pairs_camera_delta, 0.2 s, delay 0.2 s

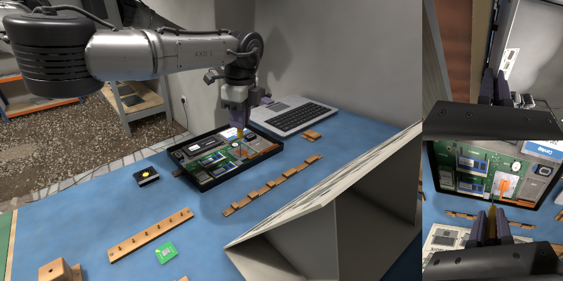R 73 -50 570, 6 84 54, 54 -48 69, 16. L 244 -154 942, 55 42 -72, -6 -84 -54, 5. Base. Camera 406, -7 -84 -54

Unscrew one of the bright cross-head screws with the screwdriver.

R: position x=+0 y=+4 z=+0 rotation rx=-2.0 ry=-26.8 rz=-17.7 grip=-16 | L: position x=+0 y=+0 z=+0 rotation rx=-0.1 ry=+0.1 rz=-0.1 grip=-5 | base forward=+0 left=+0 turn_left=+0.0
